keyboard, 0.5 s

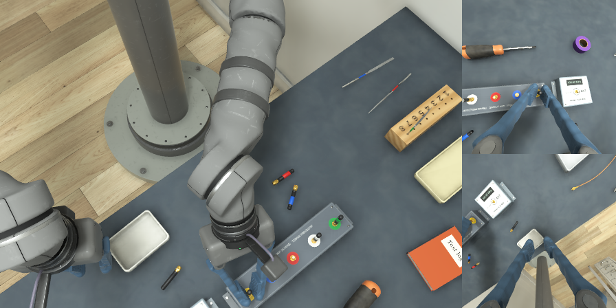R -208 664 92, 0 100 0, -99 0 -15, 22. L 28 751 57, 15 85 -50, -91 -8 -40, 6. Camera 821, 0 93 37, 100 0 0

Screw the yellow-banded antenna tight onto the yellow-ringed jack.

R> x1 L> a1 w1 k4 e47 l12 x6
